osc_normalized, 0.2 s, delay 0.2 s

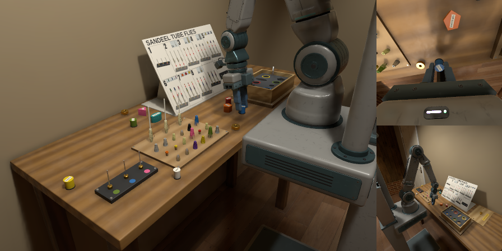R 303 -42 60, -20 3 -98, -16 -99 0, 23. Base. Camera -131 835 480, 54 -71 -46, -80 -60 -3

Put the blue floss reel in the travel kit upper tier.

[0.006, -0.212, 0.148, -0.002, 0.000, -0.094, 1.00, 0.000, 0.000, 0.000]
